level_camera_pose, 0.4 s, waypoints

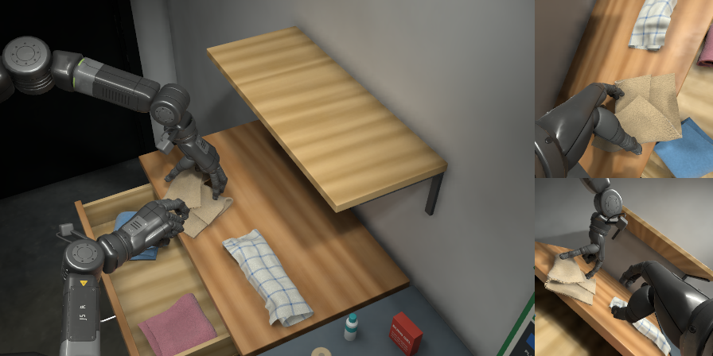R -197 883 813, 44 75 48, 51 -66 56, 47, tips 16 15 124, 24 78 125, 6 77 125, -10 40 66, -21 39 59. L -180 951 1005, -34 94 4, -93 -34 10, 96, tips 15 12 123, 23 -105 124, 6 -107 125, -10 -40 66, -21 -39 60. Base. Camera 1771, 0 68 73, 100 1 0
R451721453544575548551434556047t500500500i500500500m500500500r500500500l500500500 L455738501466594504407466510096t500500500i500500500m500500500r500500500l500500500 B500500500

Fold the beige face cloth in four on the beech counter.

R457726458542577548551436558034t500506500i500492500m500492500l500500499 Li500507503l499500499
